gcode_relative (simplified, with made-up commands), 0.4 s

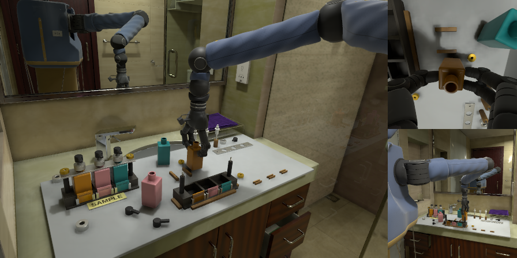R 833 -396 896, 0 0 -100, 97 -22 0, 45, tips 0 -36 162, 15 31 160, -15 31 160. Base. Camera 192 242 1348, 67 -65 -37, -68 -73 6

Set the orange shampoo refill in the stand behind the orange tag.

G91 G1 X-50.3 Y51.0 Z29.3 A0.3 B-1.1 C1.5 S29.8
M100 (thumb) 0.0 0.7 -2.1
M100 (index) 0.0 -1.3 -0.4
M100 (middle) 0.0 -1.0 0.5
